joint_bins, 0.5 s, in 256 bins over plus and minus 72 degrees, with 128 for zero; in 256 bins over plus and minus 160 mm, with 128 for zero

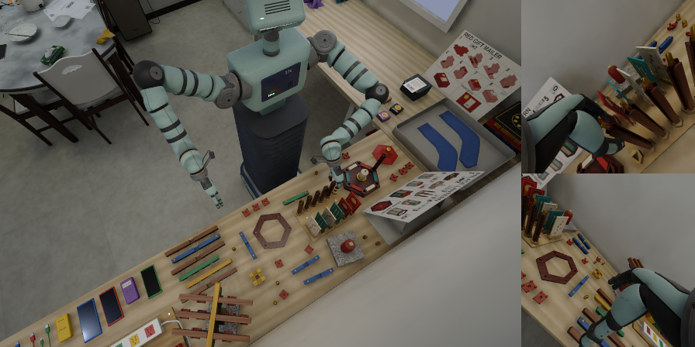R joints 7 137 -47 130 28 -3 95, 314 -461 1079, 0 0 -100, 100 0 0, 81, tips 13 -10 103, 18 89 104, 3 90 105. L joints 73 33 -86 98 61 -86 118, 488 32 947, 0 0 -100, -100 0 0, 18, tips 13 -18 104, 13 -61 105, 5 -36 62. Torso joints 351. Base. Camera 765 -464 2052, -40 19 -90, 51 86 -4

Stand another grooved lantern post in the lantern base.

128 128 128 128 128 128 128 255 128 128 128 128 128 128 128 128 128 128 128 128 128 128 128 128 28 128 123 128 128 134 128 128 128 128 128 128 128 128
